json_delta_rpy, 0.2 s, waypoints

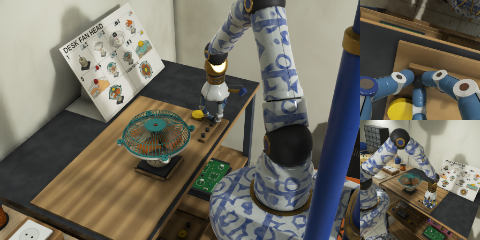R 382 -302 37, 0 1 -100, 25 97 1, 12, tips 0 -17 146, 10 5 147, -13 6 148. Base. Camera -107 801 960, 39 -69 -61, -88 -47 -4

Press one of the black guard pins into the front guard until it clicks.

{"arm": {"position": {"x": 0.4, "y": -0.4, "z": -1.2}, "rotation": {"roll": 0.0, "pitch": -0.1, "yaw": 0.0}, "thumb": {"thumb_x": 0.0, "thumb_y": 26.0, "thumb_z": -15.0}, "index": {"index_x": -30.0, "index_y": -17.0, "index_z": -26.0}, "middle": {"middle_x": 34.0, "middle_y": -19.0, "middle_z": -28.0}}}
